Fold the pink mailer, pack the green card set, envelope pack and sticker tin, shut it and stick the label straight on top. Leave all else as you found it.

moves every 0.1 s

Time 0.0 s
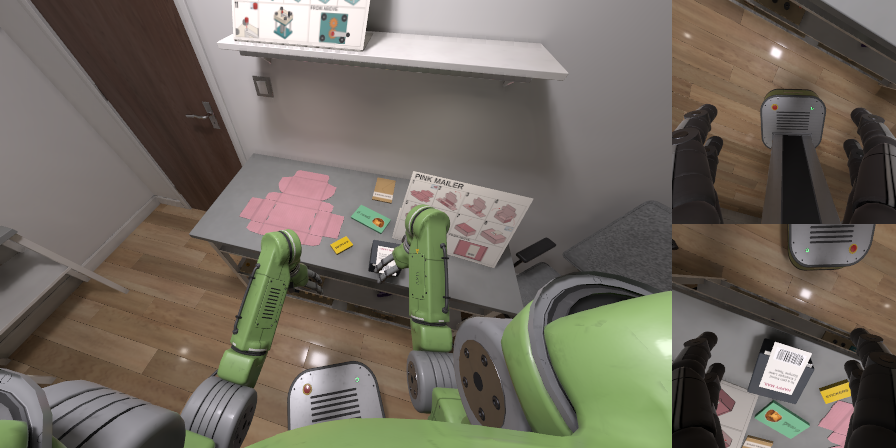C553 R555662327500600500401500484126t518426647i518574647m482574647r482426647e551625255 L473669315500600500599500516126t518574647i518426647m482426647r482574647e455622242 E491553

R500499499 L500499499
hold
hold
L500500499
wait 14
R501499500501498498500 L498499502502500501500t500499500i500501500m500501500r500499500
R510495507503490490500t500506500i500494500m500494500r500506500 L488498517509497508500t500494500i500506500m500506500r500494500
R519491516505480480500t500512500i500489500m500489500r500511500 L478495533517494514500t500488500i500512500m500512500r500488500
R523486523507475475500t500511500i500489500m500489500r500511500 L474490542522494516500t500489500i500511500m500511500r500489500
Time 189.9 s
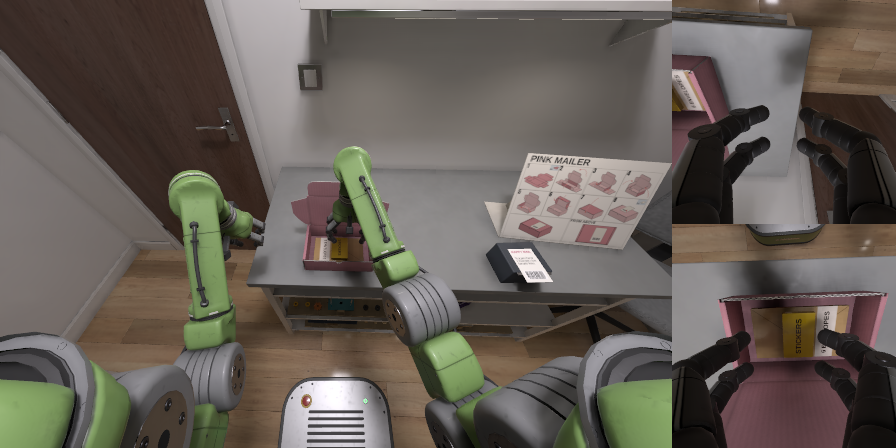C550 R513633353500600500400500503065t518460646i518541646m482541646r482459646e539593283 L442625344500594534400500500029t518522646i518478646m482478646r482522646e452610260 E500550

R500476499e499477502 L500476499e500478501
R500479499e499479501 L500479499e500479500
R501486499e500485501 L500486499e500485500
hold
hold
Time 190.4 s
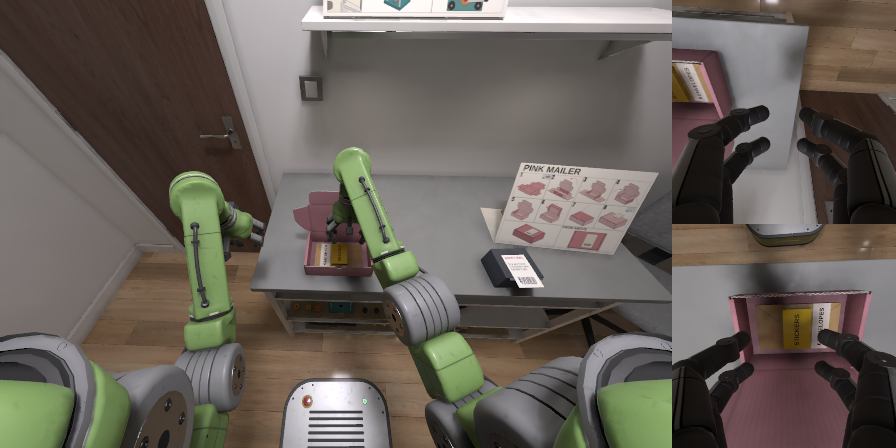C550 R513634353500600500400500503065t518460646i518541646m482541646r482459646e539592283 L442625344500594534400500499029t518522646i518478646m482478646r482522646e452610260 E500550

hold
hold
hold
R508496499504489500500t500505500i500495500m500495500r500505500 L509498503502511501500
R516493500507477500500t500511500i500489500m500489500r500511500 L517497508504523503500
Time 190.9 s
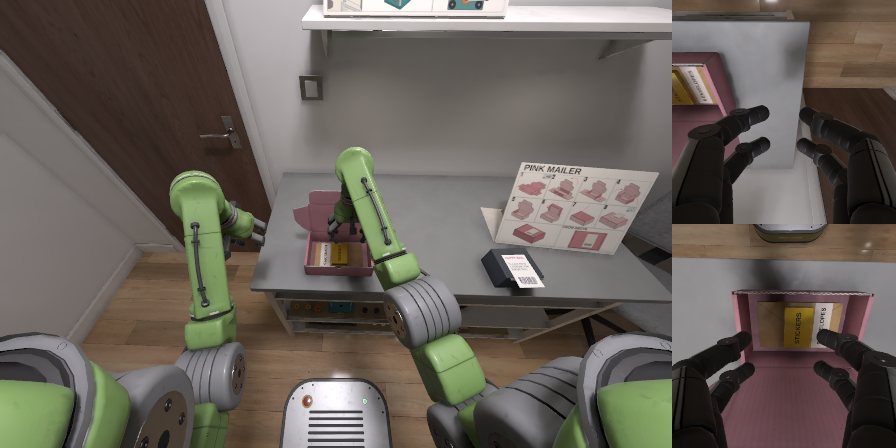C550 R515633353500600504400500493060t518463646i518539646m482538646r482461646e540593282 L445625345502594535400499509029t518522646i518478646m482478646r482522646e453610260 E500550

R521491501509472501500t500512500i500488500m500488500r500512500 L521497511505529504500
R521491502509472501500t500512500i500488500m500488500r500512500 L521497511505529503500
R521491502509472501500t500505500i500490500m500494500r500510500 L521497511505528503500
R521491502509472501500t500505500i500495500m500495500r500505500 L520498512505529503500
R520491502509472501500t500501500i500499500m500499500r500501500 L520498512505529503500
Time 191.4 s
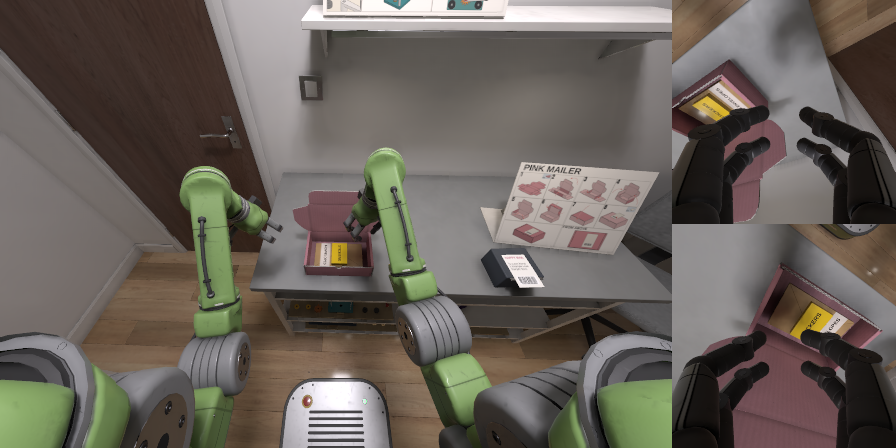C550 R525629355492598518416503446032t518476647i518524646m482525646r482476646e545601277 L455624352516591538419490557029t518522646i518478646m482478646r482522646e452612265 E500550

R520491502509472501500t500506498i500494498m500492498r500506498 L520497511505528503500
R520492502509472501500t500501500i500498500m500498500r500502500 L521497511505528504500
R521492502509473501500t500504499i500494499m500495499r500506499 L520497512505529504500
R520492504509473500500t500508498i500488497m500488497r500512497 L518497514505529503500
R519492507508473501500t500498501i500502501m500501501r500498501 L516497516504528503500
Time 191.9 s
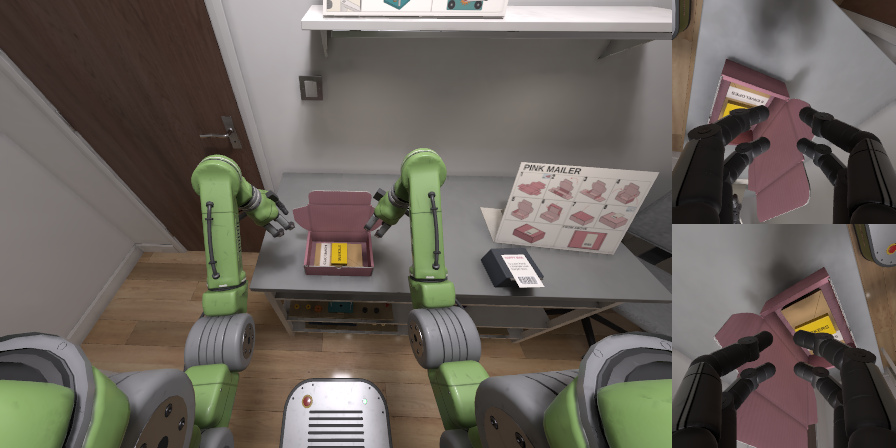C550 R535624358480594526451513414015t518484645i518515644m482515644r482485644e551607276 L465623359529589534458480588029t518522646i518478646m482478646r482522646e452612274 E500550

R517493512504475501500 L514498519499524503500e500489532
R516494518500477501500 L511498523494521502500
R513496525495480501500 L507497527491518502500
R512497529491482501500i500501500r500499500 L504497529489516502500
R510496531490484501500 L503497530488515502500
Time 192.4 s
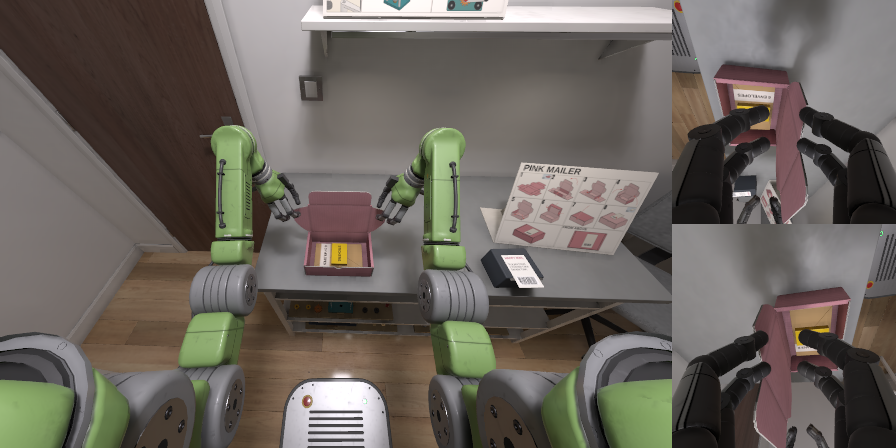C550 R542623369469595510486506401029t518477647i518522647m482522647r482478647e556598290 L470623371534594509492493599029t518522646i518478646m482478646r482522646e452600293 E500550

R509496529491485501500 L503497528489514502500
R505497517495491501500 L502497517494509502500
Re501481508 Le501480507
Re499490499
Re499489499 L499497495
